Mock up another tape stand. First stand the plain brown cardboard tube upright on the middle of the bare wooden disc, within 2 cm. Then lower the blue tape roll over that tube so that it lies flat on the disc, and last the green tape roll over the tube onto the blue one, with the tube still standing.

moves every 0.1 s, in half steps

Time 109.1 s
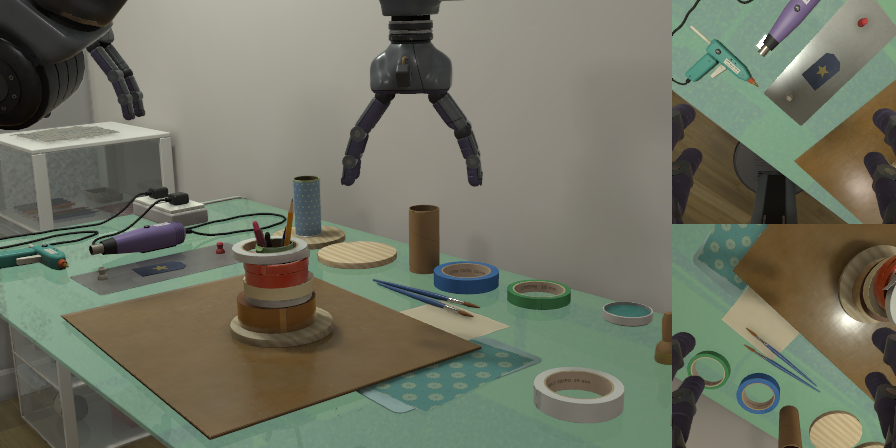C514 R526560548500600500402500518151t522413676i522587676m478587676r478413676e478455462 L392543624500600500598500483151t522588676i522412676m478412676r478588676e294493586

hold
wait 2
R500500500e510514490
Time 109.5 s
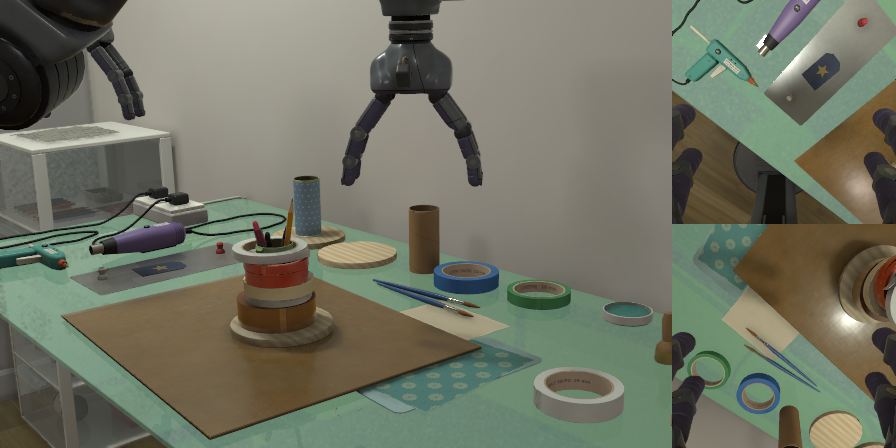C514 R526560548500600500402500518151t522413676i522587676m478587676r478413676e478455462 L392543624500600500598500483151t522588676i522412676m478412676r478588676e294493586

R500502500501500503500e519526483
R502502501e524534482
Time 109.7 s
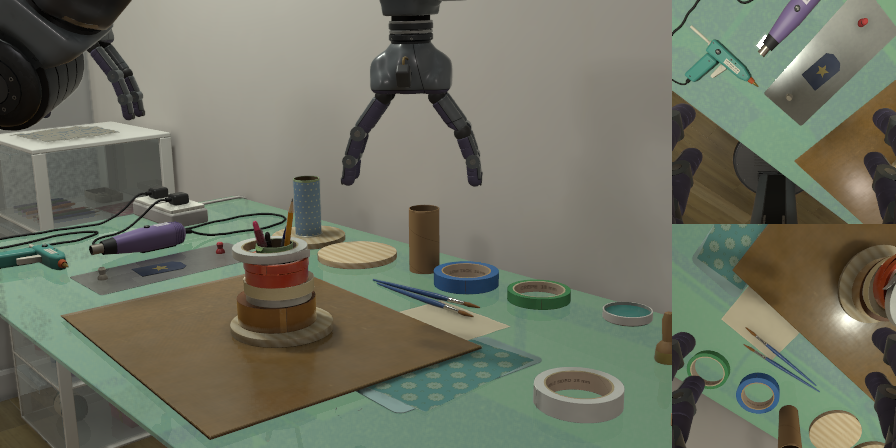C514 R526560549499600500402499517151t522413676i522587676m478587676r478413676e480458460 L391543624500600500598500483151t522588676i522412676m478412676r478588676e294493586

R503504502499498502500e527540481
R502504504498498503500e532548481
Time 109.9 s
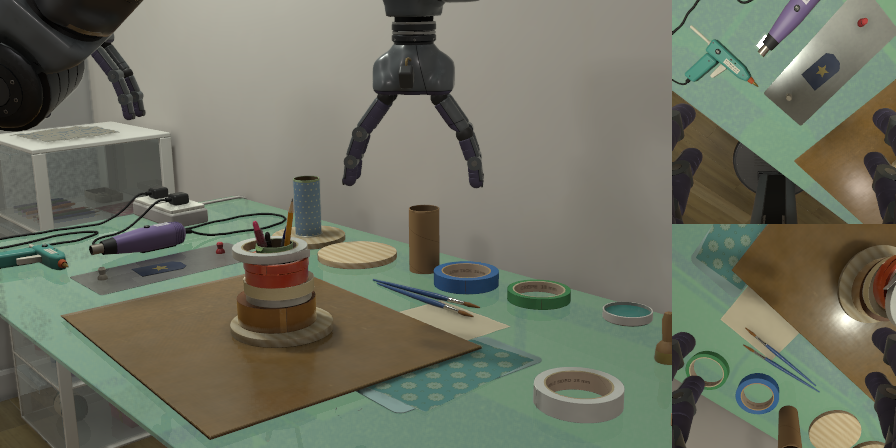C514 R526561549498600500401498517151t522413676i522587676m478587676r478413676e483462457 L392543624500600500598500483151t522588676i522412676m478412676r478588676e294493586

R501504505e533554482
R503504511499498502500e534560485
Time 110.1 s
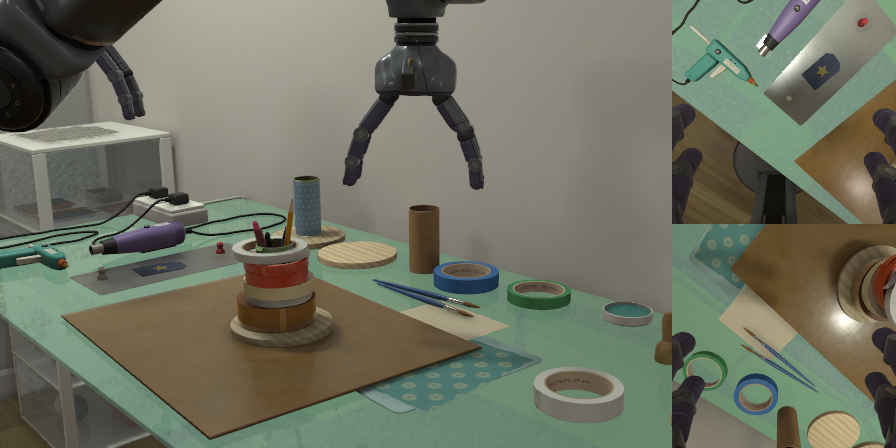C514 R527561549497600500401497517151t522413676i522587676m478587676r478413676e487468455 L392543624500600500598500483151t522588676i522412676m478412676r478588676e294493586

R503504515e536564490
R503504518500500500500e534566494
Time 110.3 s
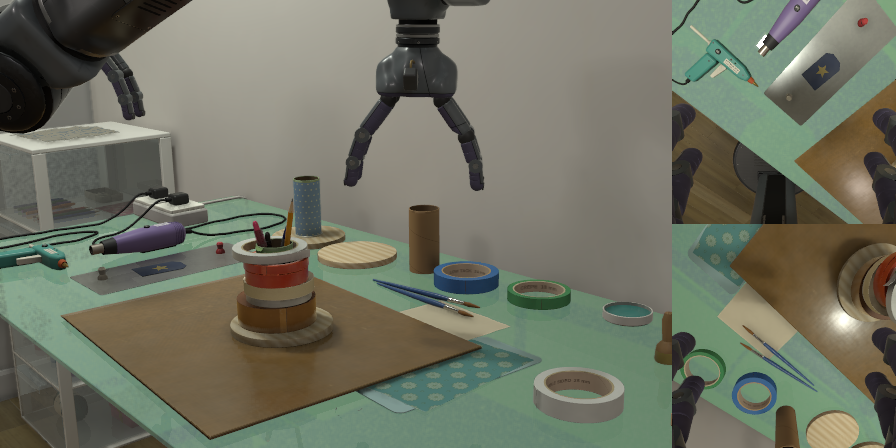C514 R527561551497600500401497516151t522413676i522587676m478587676r478413676e491475454 L392543624500600500598500483151t522588676i522412676m478412676r478588676e294493586

R504502521e532566500
R503500523e531566506
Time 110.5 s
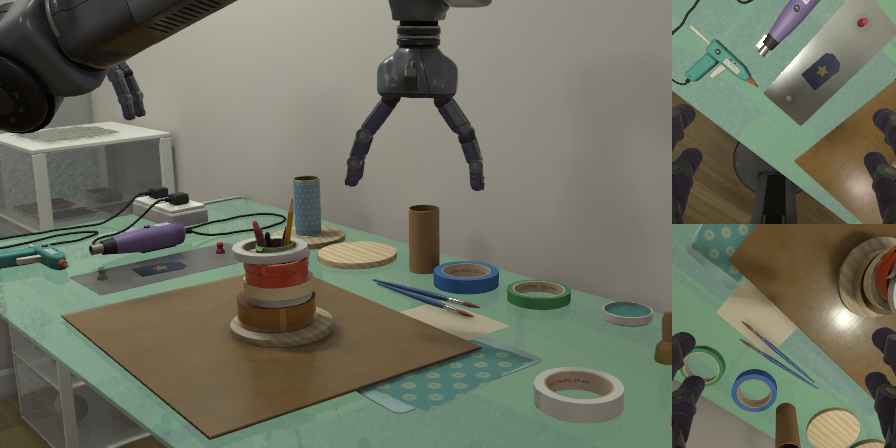C514 R528562553497600500401497516151t522413676i522587676m478587676r478413676e494483454 L392543624500600500598500483151t522588676i522412676m478412676r478588676e294493586

R501496526499500497500e527560513
R501496526e522552517
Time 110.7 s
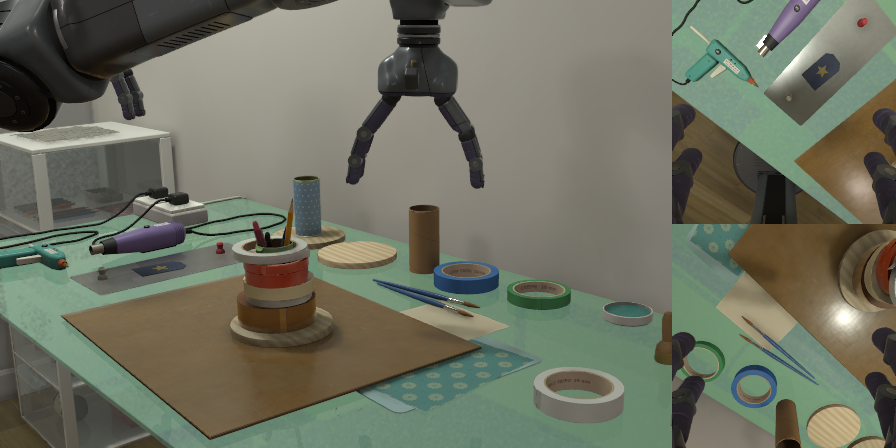C514 R528561556497600500401497516151t522413676i522587676m478587676r478413676e497490455 L392543624500600500598500483151t522588676i522412676m478412676r478588676e294493586

R501496526499502497500e520550518
R500494523500502496500e516544516
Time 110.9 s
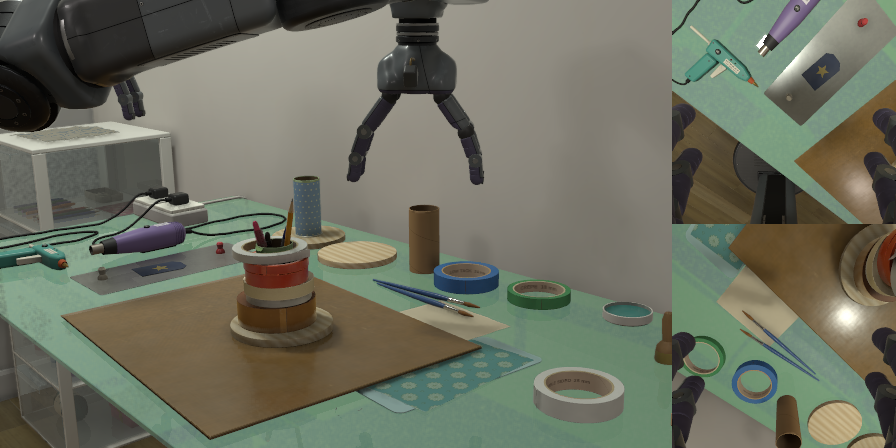C514 R528561559498600500401498517151t522413676i522587676m478587676r478413676e500495457 L392543624500600500598500483151t522588676i522412676m478412676r478588676e294493586

R499494518e511530513
R499496513e507520511
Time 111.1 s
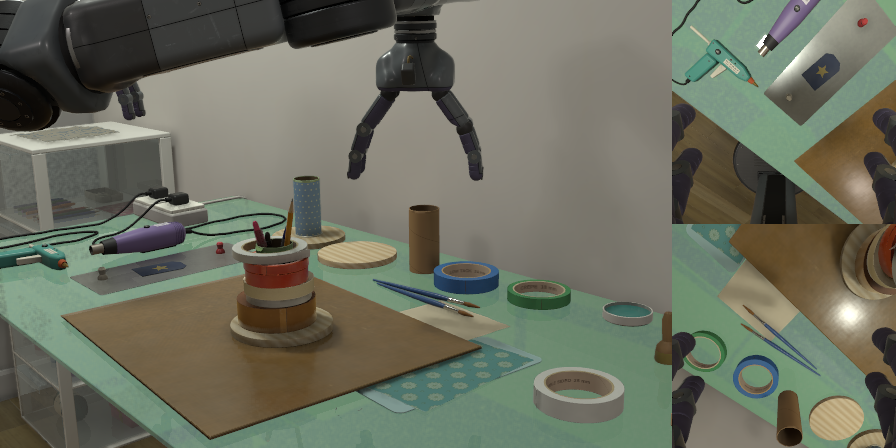C514 R528560561499600500401499517151t522413676i522587676m478587676r478413676e501499459 L392543624500600500598500483151t522588676i522412676m478412676r478588676e294493586

R499498509
hold
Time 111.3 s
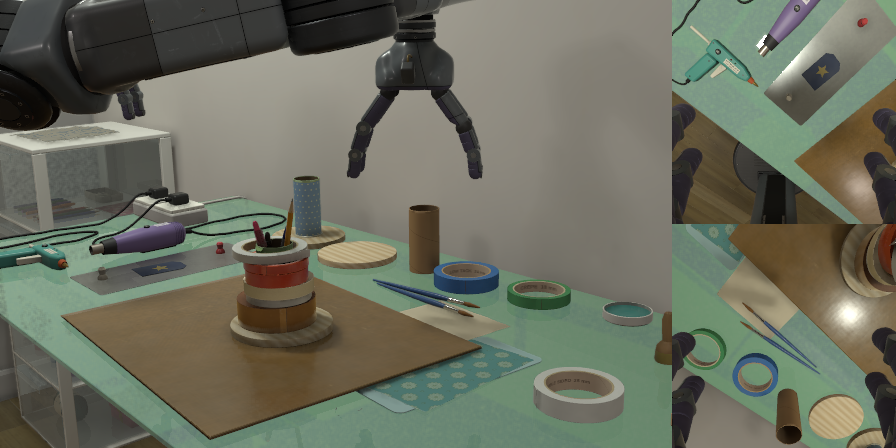C514 R528560562499600500401499517151t522413676i522587676m478587676r478413676e502500460 L392543624500600500598500483151t522588676i522412676m478412676r478588676e294493586

hold
hold
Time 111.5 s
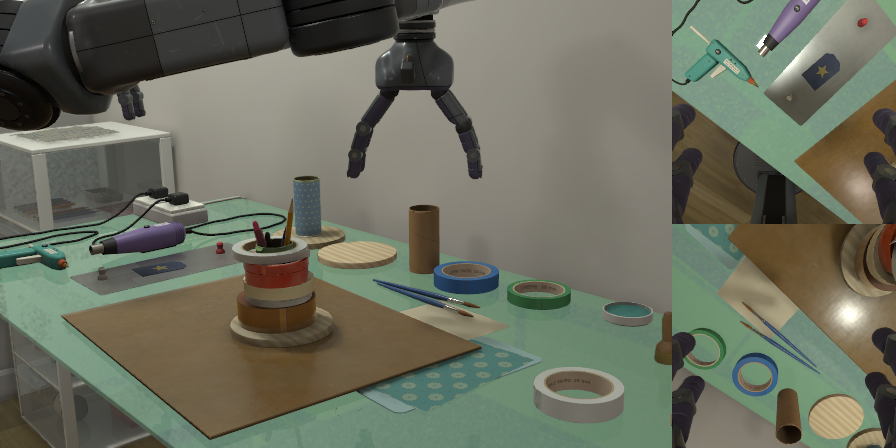C514 R528560562499600500401499517151t522413676i522587676m478587676r478413676e502500460 L392543624500600500598500483151t522588676i522412676m478412676r478588676e294493586

R501502514t500502500i500498500m500498500r500502500
R504504533t500511500i500489500m500489500r500511500
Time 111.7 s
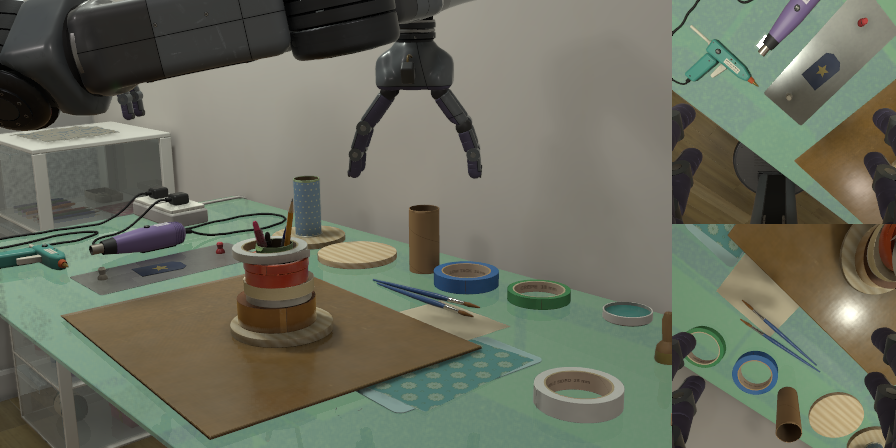C514 R528560564500600500401500517151t522414676i522585676m478585676r478415676e502501461 L391543624500600500598500483151t522588676i522412676m478412676r478588676e294493586

R508508555t500512500i500488500m500488500r500512500
R512512571t500510500i500489500m500489500r500511500
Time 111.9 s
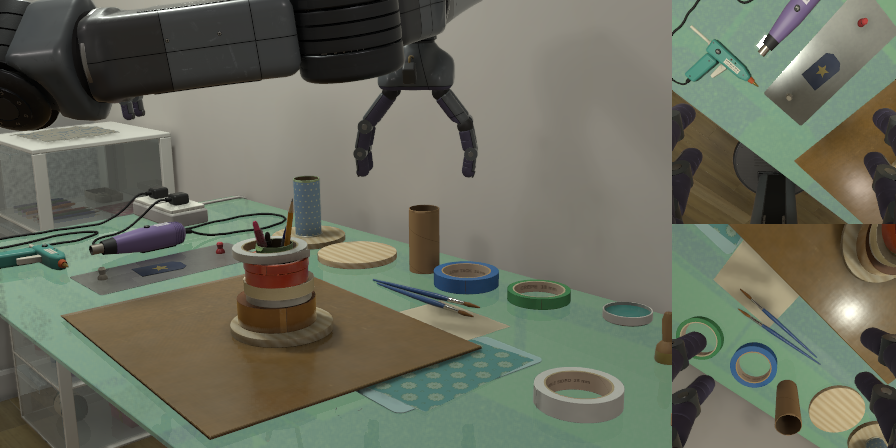C514 R529561571499600500401499517133t522424676i522576676m478576676r478424676e504507467 L392543624500600500598500483151t522588676i522412676m478412676r478588676e294493586

R512516579t500506500i500489500m500489500r500511500
R511514580t500505500i500489500m500489500r500511500
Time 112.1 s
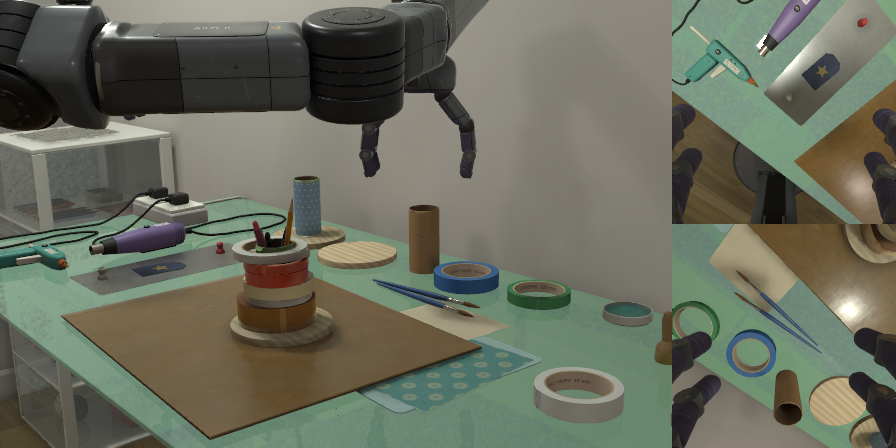C514 R531563580499600500401499517122t522428676i522569676m478569676r478431676e505518477 L392543624500600500598500483151t522588676i522412676m478412676r478588676e294493586

R512512583t500505500i500489500m500489500r500511500
R513514590t500507500i500489500m500489500r500511500
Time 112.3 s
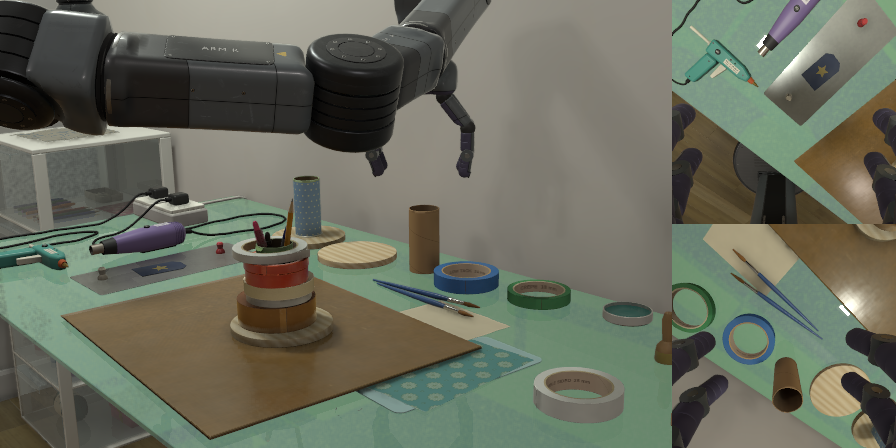C514 R533565589498600500402498517112t522431676i522562676m478562676r478437676e505526488 L392543624500600500598500483151t522588676i522412676m478412676r478588676e294493586

R512518599500500496500t500508500i500489500m500489500r500511500
R511522601t500508500i500489500m500489500r500511500
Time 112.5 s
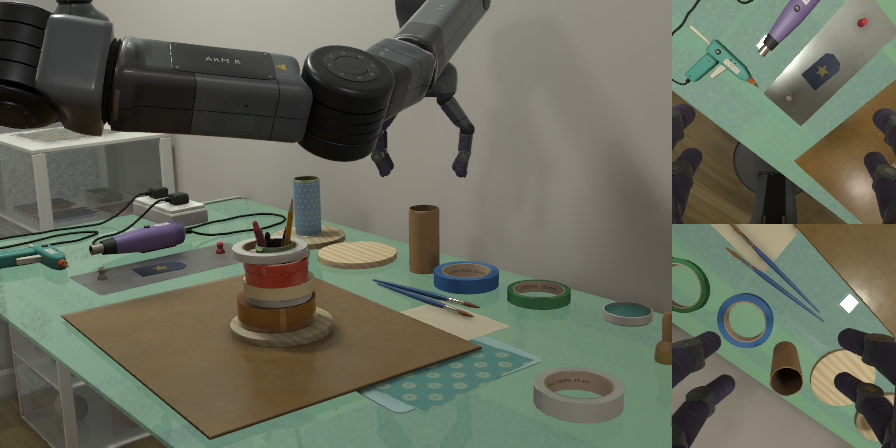C514 R534567600499600499402499517100t522437676i522556676m478556676r478444676e502530501 L392543624500600500598500483151t522588676i522412676m478412676r478588676e294493586

R512530595t500509500i500489500m500489500r500511500
R513544581t500509500i500489500m500489500r500511500
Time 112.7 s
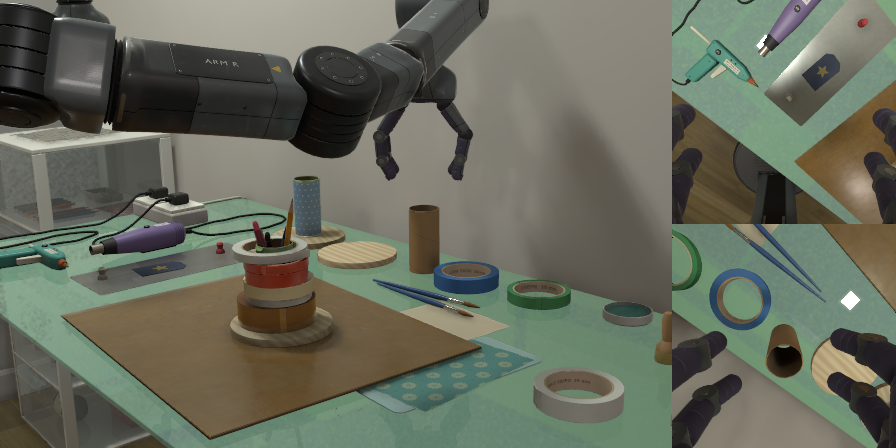C514 R535571610499600499402499517087t522443676i522549676m478549676r478451676e498531513 L392543624500600500598500483151t522588676i522412676m478412676r478588676e294493586

R511552562t500509500i500495500m500495500r500505500
R508548535t500509500i500495500m500495500r500505500
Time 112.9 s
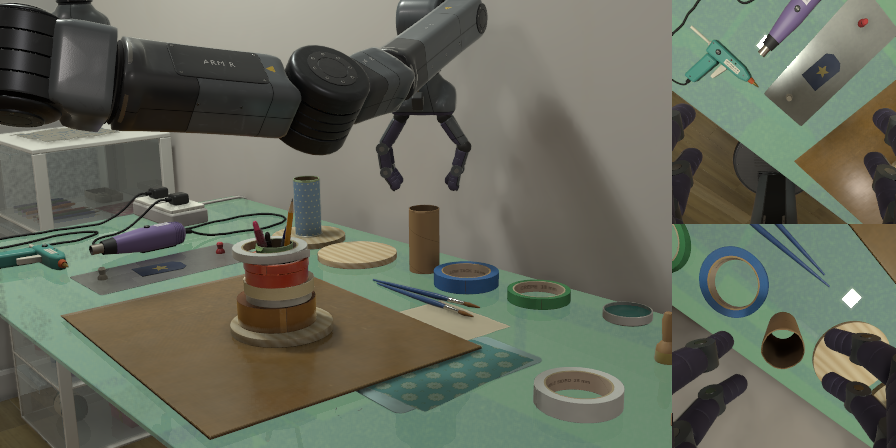C514 R536577616499600499402499517078t522448676i522545676m478545676r478455676e495531520 L392543624500600500598500483151t522588676i522412676m478412676r478588676e294493586

R504534514t500510500
R503516502t500503500i500491499m500491499r500509499
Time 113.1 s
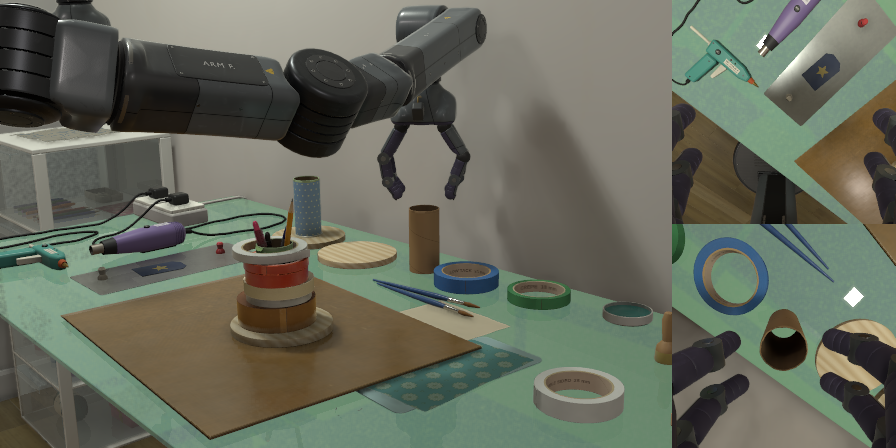C514 R536580617500600499402500517069t522455676i522543676m478543676r478457676e494532521 L392543624500600500598500483151t522588676i522412676m478412676r478588676e294493586

Rt500501500i500499500m500499500r500501500
R500498500t500503500i500501500m500501500r500499500
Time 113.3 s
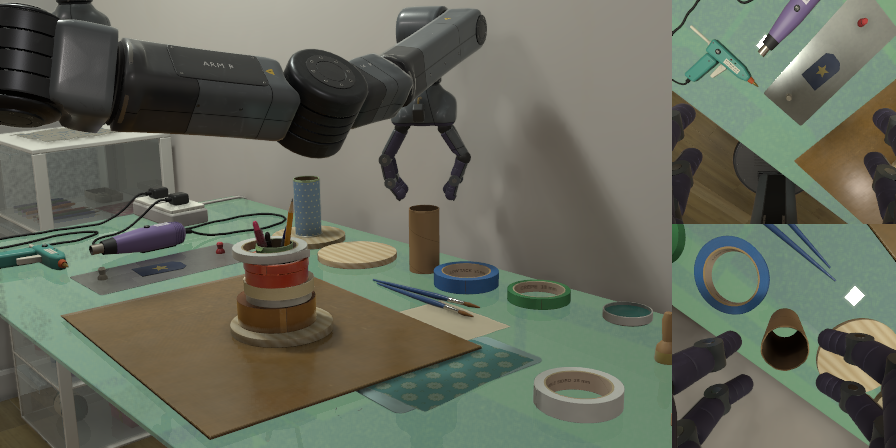C514 R536580617500600500402500517067t522454676i522540676m478540676r478460676e494532521 L392543624500600500598500483151t522588676i522412676m478412676r478588676e294493586

hold
R500504500
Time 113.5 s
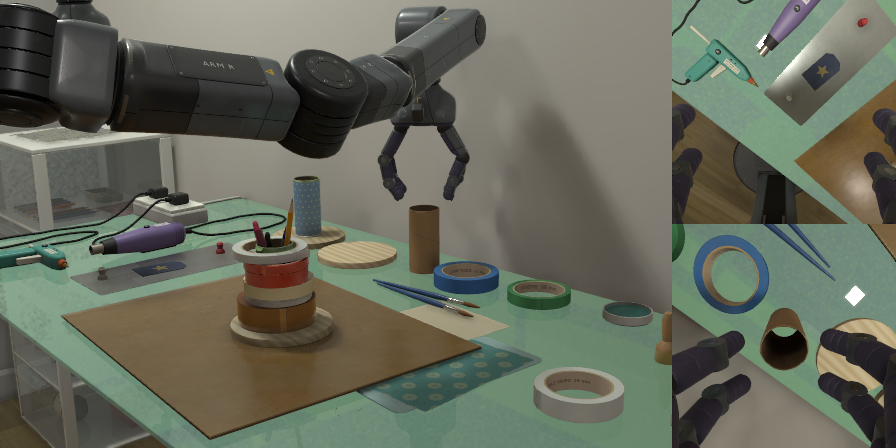C514 R536580617500600500402500517066t522457676i522542676m478542676r478458676e494532521 L392543624500600500598500483151t522588676i522412676m478412676r478588676e294493586

R500514500
R498528499
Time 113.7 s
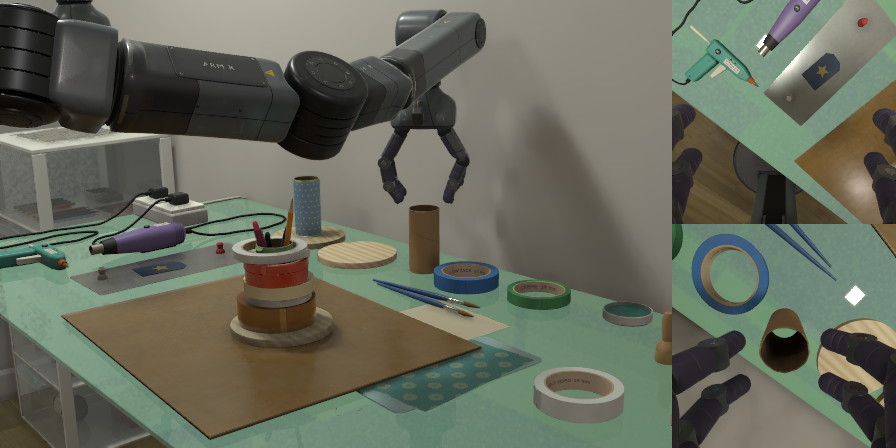C514 R536582617500600500402500517065t522457676i522542676m478542676r478458676e494533521 L392543624500600500598500483151t522588676i522412676m478412676r478588676e294493586

R498544499
R500554500
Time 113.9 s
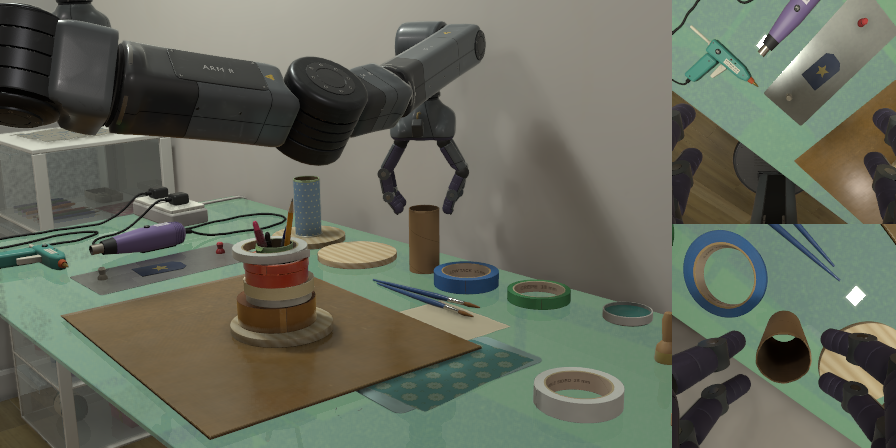C514 R536588617500600500402500517065t522457676i522542676m478542676r478458676e494534520 L392543624500600500598500483151t522588676i522412676m478412676r478588676e294493586

R501558498
R500556500
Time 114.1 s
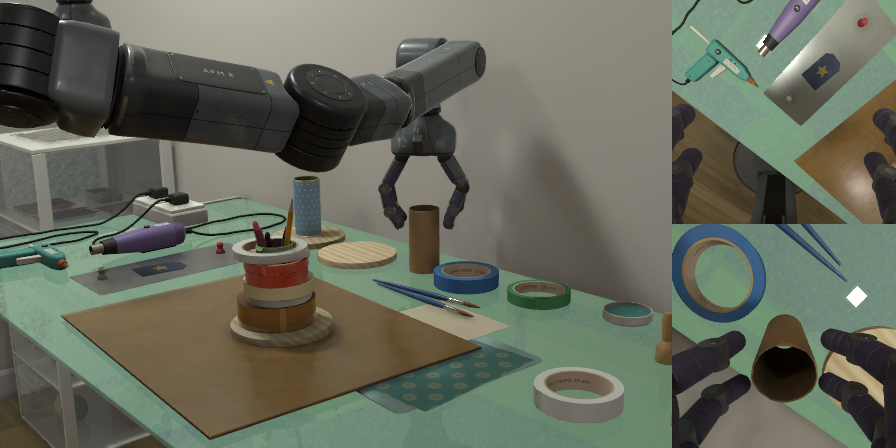C514 R536594616500600500402500517065t522457676i522542676m478542676r478458676e494537520 L392543624500600500598500483151t522588676i522412676m478412676r478588676e294493586

R498544499
R498528499
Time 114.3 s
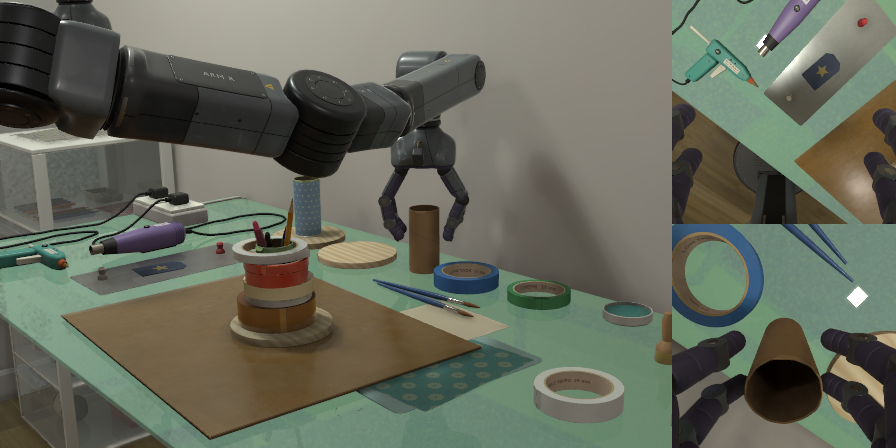C514 R536599616500600500402500517065t522457676i522542676m478542676r478458676e493538520 L392543624500600500598500483151t522588676i522412676m478412676r478588676e294493586

R500512500
hold
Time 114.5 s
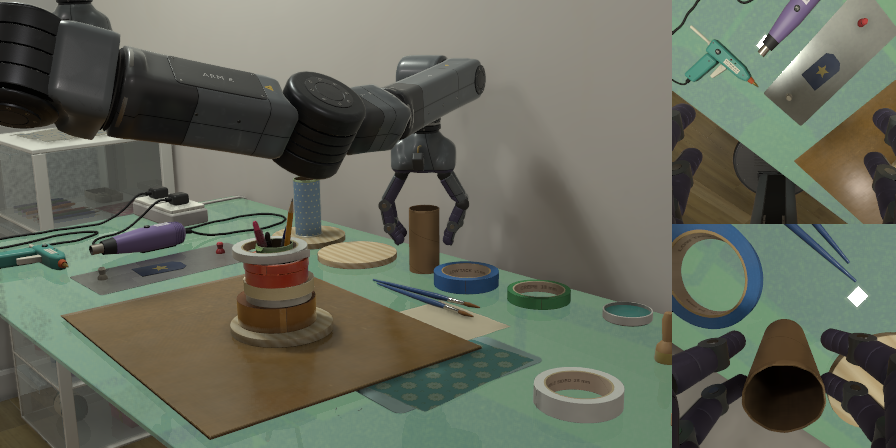C514 R536600617500600500402500517065t522457676i522542676m478542676r478458676e493539520 L392543624500600500598500483151t522588676i522412676m478412676r478588676e294493586

hold
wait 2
Rt500506500i500495500m500495500r500505500
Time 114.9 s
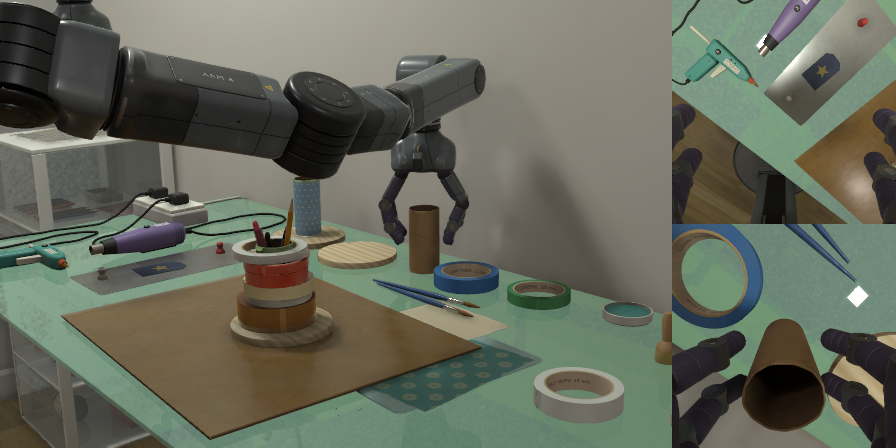C514 R536600617500600500402500517065t522458676i522542676m478542676r478458676e493539520 L392543624500600500598500483151t522588676i522412676m478412676r478588676e294493586

hold
Rt500506500i500495500m500495500r500505500
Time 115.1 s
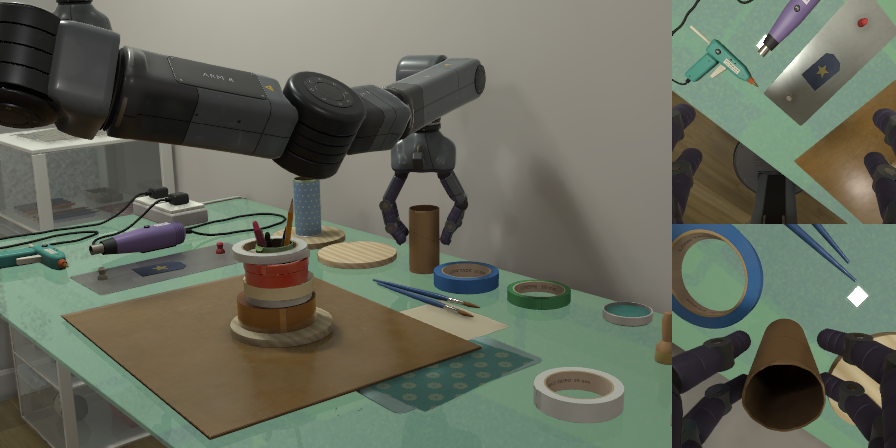C514 R536600617500600500402500517056t522463676i522538676m478538676r478462676e493539520 L392543624500600500598500483151t522588676i522412676m478412676r478588676e294493586

Rt500506500i500495500m500495500r500505500
Rt500506500i500495500m500495500r500505500
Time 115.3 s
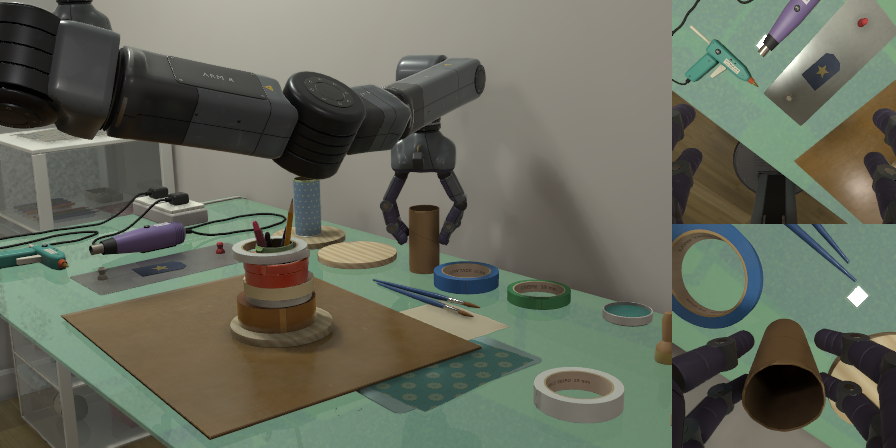C514 R536600617500600500402500517050t522466676i522535676m478535676r478464676e493539520 L392543624500600500598500483151t522588676i522412676m478412676r478588676e294493586

Rt500506500i500494500m500494500r500505500
Rt500506500i500494500m500494500r500506500
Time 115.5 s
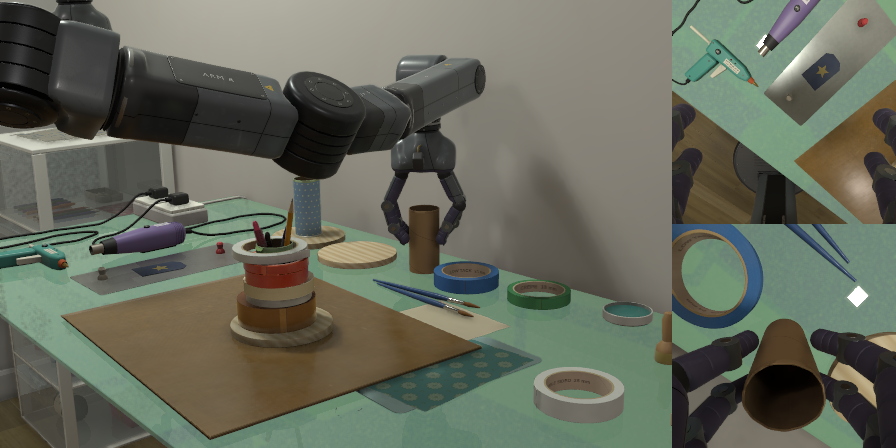C514 R536600617500600500402500517043t522470676i522532676m478532676r478468676e493539520 L392543624500600500598500483151t522588676i522412676m478412676r478588676e294493586

Rt500506500i500494500m500494500r500505500
Rt500506500i500494500m500494500r500506500
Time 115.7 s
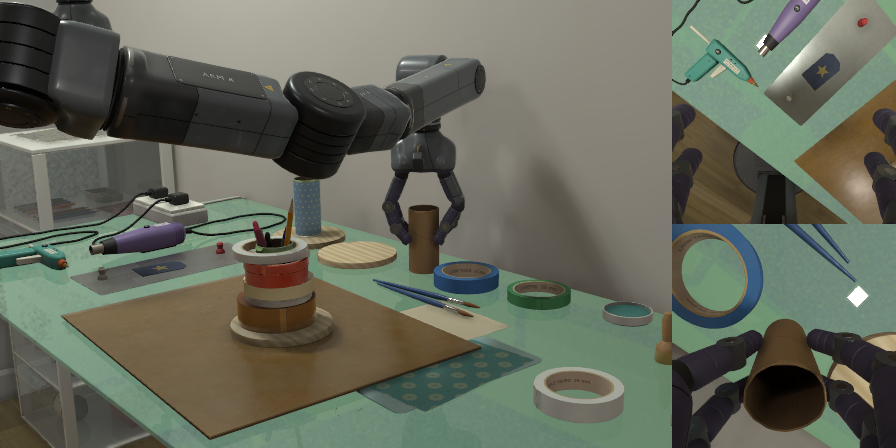C514 R536600617500600500402500517036t522474677i522529676m478528676r478471676e493539520 L392543624500600500598500483151t522588676i522412676m478412676r478588676e294493586

Rt500506500i500494500m500494500r500506500
Rt500501500i500500499m500494500r500505500
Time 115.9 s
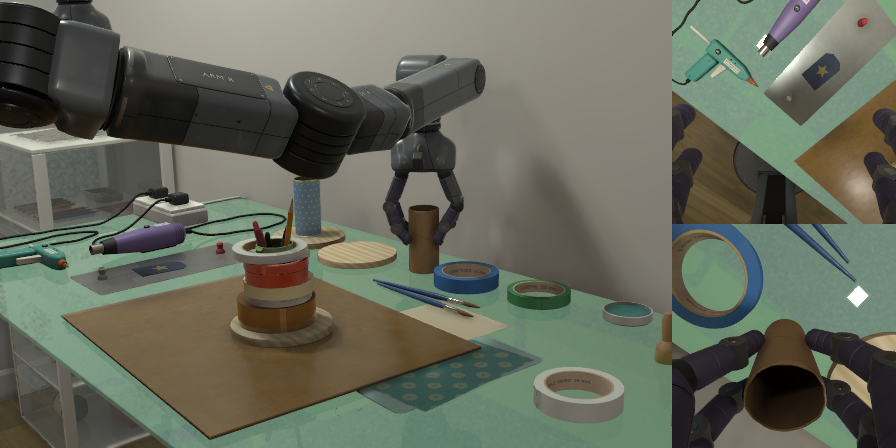C514 R536600617500600500402500517034t522475677i522528677m478527677r478474676e493539520 L392543624500600500598500483151t522588676i522412676m478412676r478588676e294493586

Rt500500499i500500499m500500499r500506500
Rt500506498i500493498m500495498r500504499
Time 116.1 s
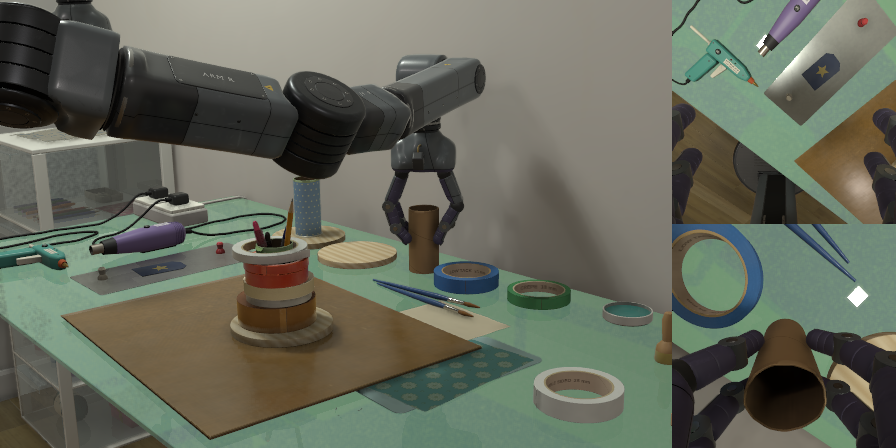C514 R536600617500600500402500517036t522474677i522529676m478527676r478475677e493539520 L392543624500600500598500483151t522588676i522412676m478412676r478588676e294493586

Rt500507498i500492498m500494498r500504498
Rm500493498
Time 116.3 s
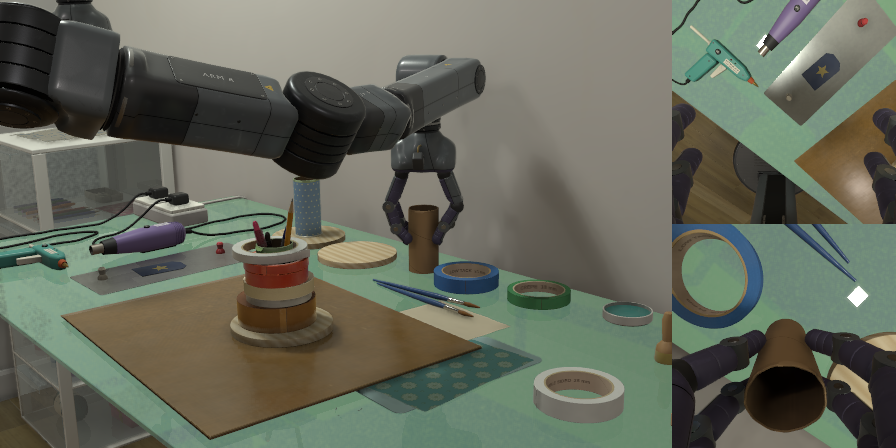C514 R536600617500600500402500517033t522476676i522528676m478526676r478475676e493539520 L392543624500600500598500483151t522588676i522412676m478412676r478588676e294493586

hold
Rr500504499
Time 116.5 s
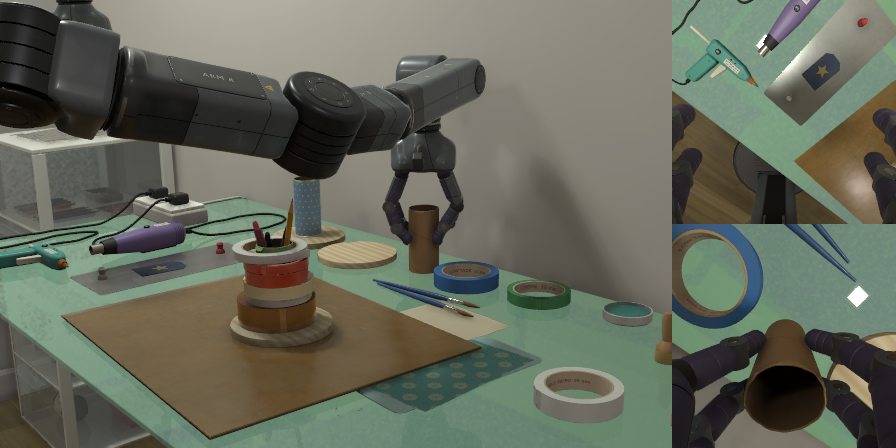C514 R536600617500600500402500517033t522476676i522528676m478526676r478475676e493539520 L392543624500600500598500483151t522588676i522412676m478412676r478588676e294493586

Ri500493499
hold
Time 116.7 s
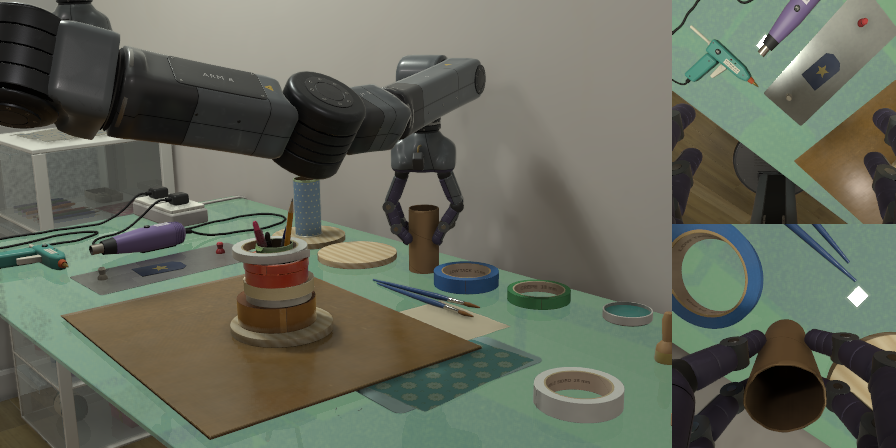C514 R536600617500600500402500517033t522476676i522528676m478526676r478475676e493539520 L392543624500600500598500483151t522588676i522412676m478412676r478588676e294493586

R497496501
R490488506
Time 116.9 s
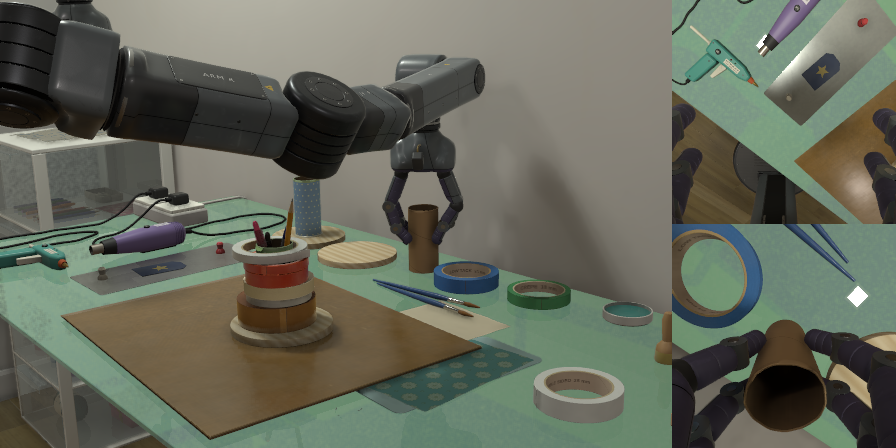C514 R536599617500600500402500517032t522476676i522528676m478526676r478475676e493539520 L392543624500600500598500483151t522588676i522412676m478412676r478588676e294493586

R480476514
R467460525
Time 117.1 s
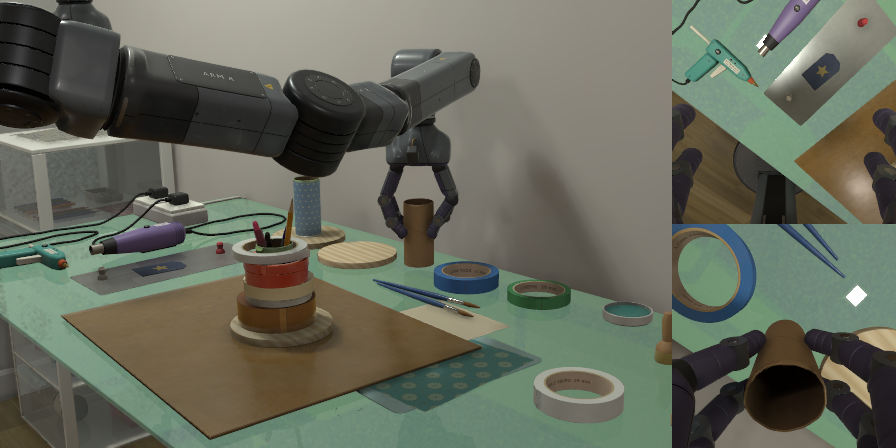C514 R533596619500600500402500517032t522476676i522528676m478526676r478475676e493538520 L392543624500600500598500483151t522588676i522412676m478412676r478588676e294493586

R455446534
R446436543
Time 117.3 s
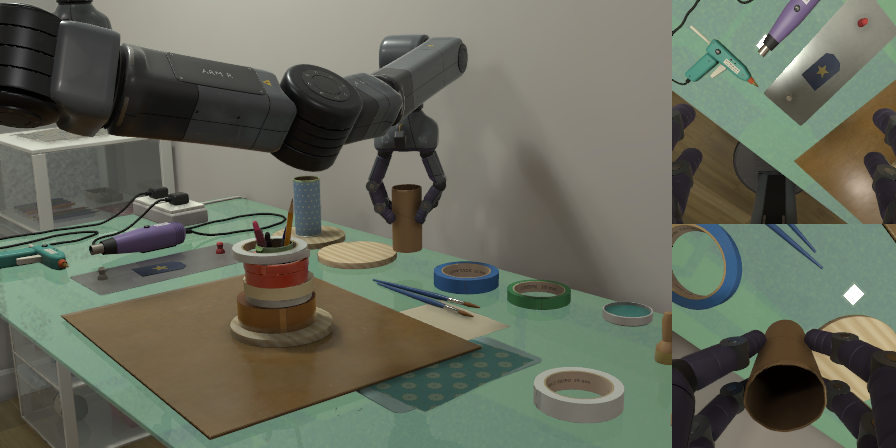C514 R528590623500600500402500517032t522476676i522528676m478526676r478475676e492537523 L392543624500600500598500483151t522588676i522412676m478412676r478588676e294493586

R439438546
R435444548
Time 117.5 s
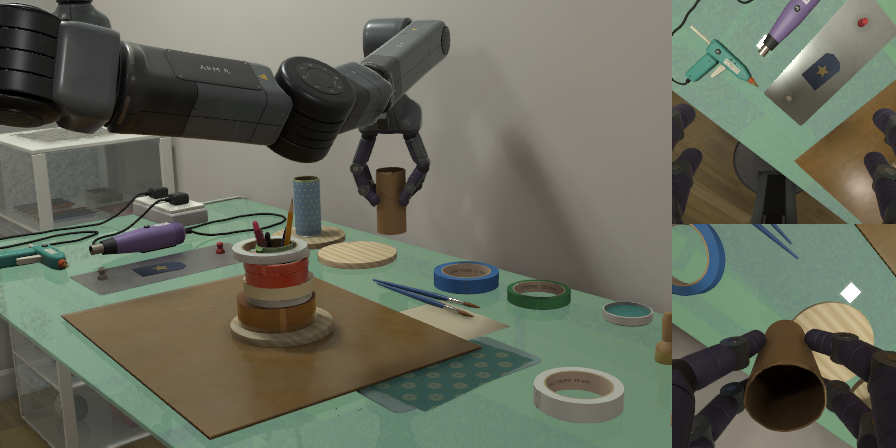C514 R521583628500600500402500517032t522476676i522528676m478526676r478475676e490535527 L392543624500600500598500483151t522588676i522412676m478412676r478588676e294493586

R434456550e472492541
R440478544
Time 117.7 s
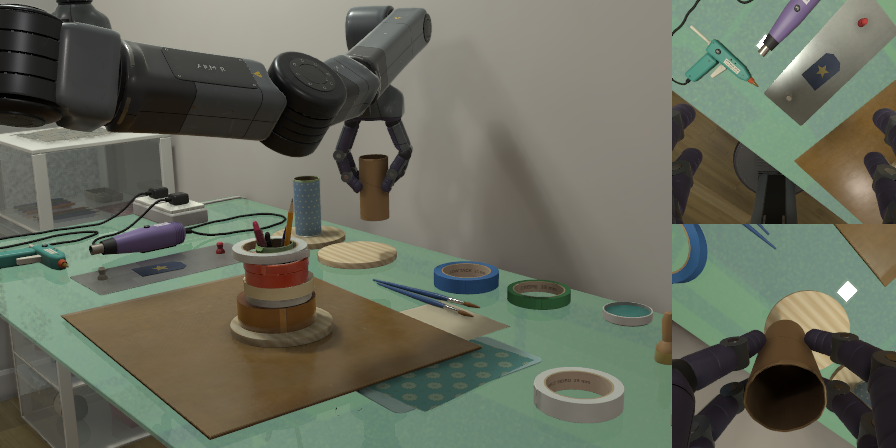C514 R514579634500600500401500517032t522476676i522528676m478526676r478475676e487533532 L392543624500600500598500483151t522588676i522412676m478412676r478588676e294493586

R451504537
R466534527
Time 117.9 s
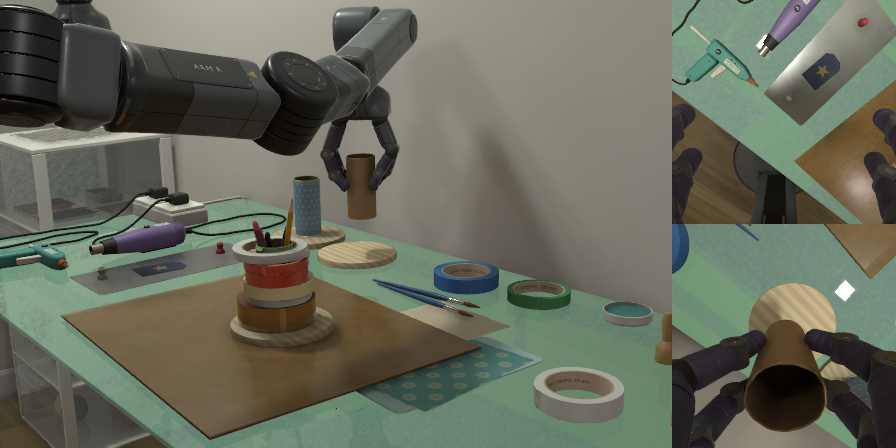C514 R509580637500600500402500517032t522476676i522528676m478526676r478475676e484534535 L391543624500600500598500483151t522588676i522412676m478412676r478588676e294493586

R479550516
R490548506
